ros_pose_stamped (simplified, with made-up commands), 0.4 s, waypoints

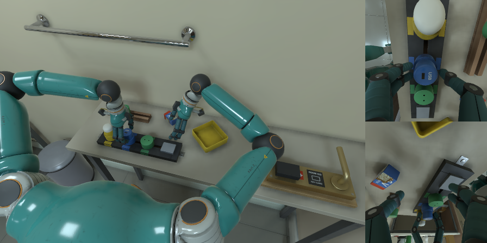R 465 -83 79, -14 45 -88, -95 -30 0, 89, tips 0 -54 146, 12 53 146, -12 53 147. L 411 100 69, 4 0 -100, 99 -11 4, 52, tips 0 35 145, 12 -34 147, -12 -34 147. Base. Camera -41 -238 705, 65 14 -75, 18 -98 -4
right_pose: {position: {x: 0.4654, y: -0.0828, z: 0.0786}, orientation: {x: -0.782, y: 0.573, z: 0.197, w: 0.144}}
right_gripper: {position: 0.0893}
right_thumb: {thumb_x: 0.0000, thumb_y: -0.0536, thumb_z: 0.1458}
right_index: {index_x: 0.0115, index_y: 0.0527, index_z: 0.1464}
right_middle: {middle_x: -0.0115, middle_y: 0.0529, middle_z: 0.1471}
left_pose: {position: {x: 0.4106, y: 0.1002, z: 0.0692}, orientation: {x: 0.743, y: 0.669, z: 0.016, w: 0.011}}
left_gripper: {position: 0.0518}
left_thumb: {thumb_x: 0.0000, thumb_y: 0.0349, thumb_z: 0.1454}
left_index: {index_x: 0.0115, index_y: -0.0342, index_z: 0.1467}
left_middle: {middle_x: -0.0115, middle_y: -0.0337, middle_z: 0.1466}
base: {forward: 0.0000, left: 0.0000, turn_left: 0.000}

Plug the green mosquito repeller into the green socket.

right_pose: {position: {x: 0.4654, y: -0.0828, z: 0.0784}, orientation: {x: -0.782, y: 0.574, z: 0.197, w: 0.144}}
right_gripper: {position: 0.0896}
right_thumb: {thumb_x: 0.0000, thumb_y: -0.0539, thumb_z: 0.1457}
right_index: {index_x: 0.0115, index_y: 0.0528, index_z: 0.1471}
right_middle: {middle_x: -0.0115, middle_y: 0.0533, middle_z: 0.1471}
left_pose: {position: {x: 0.4108, y: 0.1033, z: 0.1045}, orientation: {x: 0.743, y: 0.669, z: 0.016, w: 0.011}}
left_gripper: {position: 0.0519}
left_thumb: {thumb_x: 0.0000, thumb_y: 0.0352, thumb_z: 0.1454}
left_index: {index_x: 0.0115, index_y: -0.0340, index_z: 0.1467}
left_middle: {middle_x: -0.0115, middle_y: -0.0341, middle_z: 0.1466}
base: {forward: -0.0001, left: 0.0000, turn_left: 0.000}
